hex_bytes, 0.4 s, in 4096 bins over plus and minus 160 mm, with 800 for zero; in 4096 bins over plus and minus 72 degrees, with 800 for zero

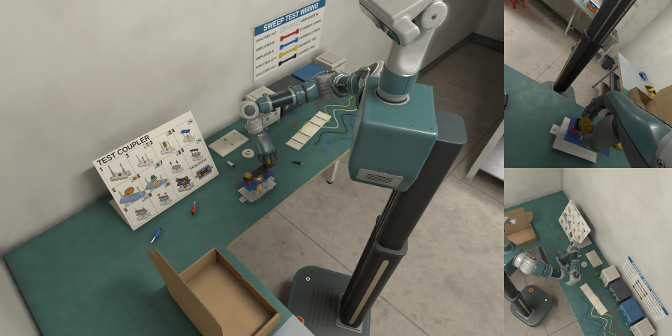R 63 981 971, 0 100 0, 59 0 -80, 24, tips 15 27 124, 24 65 126, 6 66 125, -10 41 66, -22 39 60. Base. Camera 1113, 0 72 69, 100 0 0

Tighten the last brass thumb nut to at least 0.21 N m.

7FD80D8067F7802B2CF028158A47D17E97967DE7F37CF7E88008007DC80480A7EF800800800
